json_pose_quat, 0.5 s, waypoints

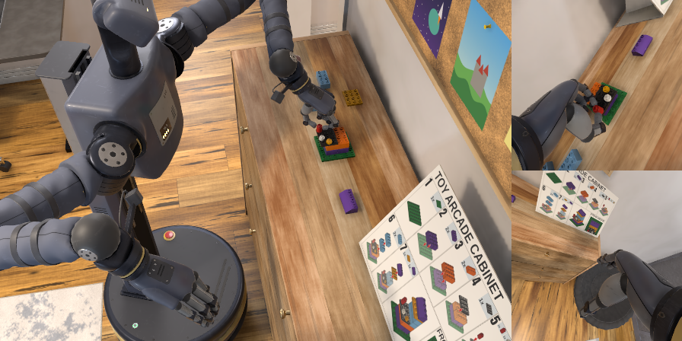R 337 -509 277, 0 0 -100, 100 0 0, 96, tips 15 -12 123, 21 106 124, 4 106 125, -13 107 122, -28 104 102. L 494 168 56, 4 -1 -100, -99 14 -4, 8, tips 18 -30 106, 18 -62 108, 7 -45 62, -10 -42 56, -22 -42 51. Base. Camera 606 -929 1187, -17 62 -77, 97 22 -4
{"right": {"position": [0.337, -0.509, 0.277], "rotation": [0.000, -0.707, -0.707, 0.000], "gripper": 0.096, "thumb": [0.015, -0.012, 0.123], "index": [0.021, 0.106, 0.124], "middle": [0.004, 0.106, 0.125], "ring": [-0.013, 0.107, 0.122], "little": [-0.028, 0.104, 0.102]}, "left": {"position": [0.494, 0.168, 0.056], "rotation": [0.012, -0.656, 0.755, -0.018], "gripper": 0.008, "thumb": [0.018, -0.030, 0.106], "index": [0.018, -0.062, 0.108], "middle": [0.007, -0.045, 0.062], "ring": [-0.010, -0.042, 0.056], "little": [-0.022, -0.042, 0.051]}, "base": [0.000, 0.000, 0.000]}

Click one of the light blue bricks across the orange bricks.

{"left": {"position": [0.494, 0.168, 0.082], "rotation": [0.012, -0.656, 0.755, -0.019], "gripper": 0.010, "thumb": [0.018, -0.029, 0.105], "index": [0.018, -0.064, 0.108], "middle": [0.007, -0.044, 0.071], "ring": [-0.010, -0.041, 0.063], "little": [-0.021, -0.040, 0.056]}}
